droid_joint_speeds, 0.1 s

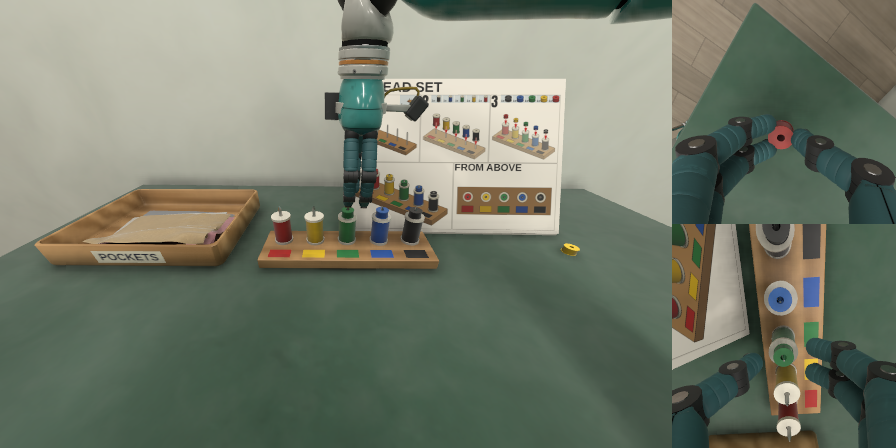R joints 85 24 -62 69 77 -94 -123, 523 -8 115, -1 1 -100, -100 -4 1, 35, tips 0 -26 146, 12 26 147, -12 25 146. L joints 79 124 -117 123 -92 44 46, 185 532 43, 1 0 -100, 82 57 1, 11, tips 0 14 145, 12 -14 147, -12 -13 147. Torso joints 481. Base. Head 3 32. Camera 198 5 257, 85 5 -53, 5 -100 0

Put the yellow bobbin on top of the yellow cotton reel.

[-0.04, 0.27, 0.08, 0.30, 0.07, -0.11, 0.02, 0.72, 0.000, 0.000, 0.000, 0.000, 0.000, 0.000, 0.000, 0.000, 0.000, 0.10, 0.07, 0.35, 0.24, 0.04, 0.38, 0.11, 1.00, 0.000, 0.000, 0.000, 0.000, 0.000, 0.000, 0.000, 0.000, 0.000, 0.000, 0.000, 0.000, 0.00, 0.00, 0.00]
